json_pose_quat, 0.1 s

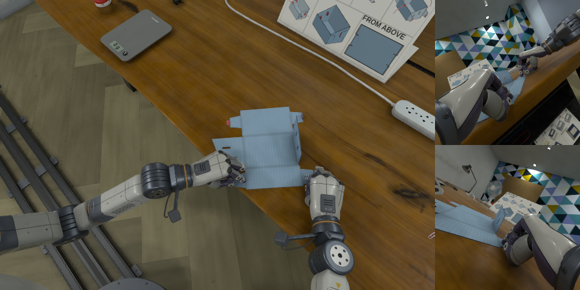R 728 -128 11, 46 53 -71, 62 38 69, 0, tips 21 43 80, 18 43 123, 6 43 74, -10 40 66, -22 39 60. L 605 -8 11, 54 -45 -71, -66 29 -69, 0, tips 21 -44 80, 18 -46 124, 6 -44 74, -10 -40 66, -23 -39 60. Camera 394 -230 758, 28 40 -87, 72 -69 -9
{"right": {"position": [0.728, -0.128, 0.011], "rotation": [0.095, 0.419, 0.824, 0.369], "gripper": 0.000, "thumb": [0.021, 0.043, 0.080], "index": [0.018, 0.043, 0.123], "middle": [0.006, 0.043, 0.074], "ring": [-0.010, 0.040, 0.066], "little": [-0.022, 0.039, 0.060]}, "left": {"position": [0.605, -0.008, 0.011], "rotation": [0.128, -0.476, 0.793, -0.359], "gripper": 0.000, "thumb": [0.021, -0.044, 0.080], "index": [0.018, -0.046, 0.124], "middle": [0.006, -0.044, 0.074], "ring": [-0.010, -0.040, 0.066], "little": [-0.023, -0.039, 0.060]}}

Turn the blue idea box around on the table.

{"right": {"position": [0.762, -0.123, 0.000], "rotation": [0.084, 0.398, 0.836, 0.368], "thumb": [0.021, 0.044, 0.080], "index": [0.019, 0.039, 0.121], "little": [-0.022, 0.038, 0.060]}, "left": {"position": [0.611, -0.043, 0.000], "rotation": [0.120, -0.471, 0.798, -0.357], "thumb": [0.021, -0.044, 0.081], "index": [0.020, -0.037, 0.120], "ring": [-0.010, -0.041, 0.066]}}
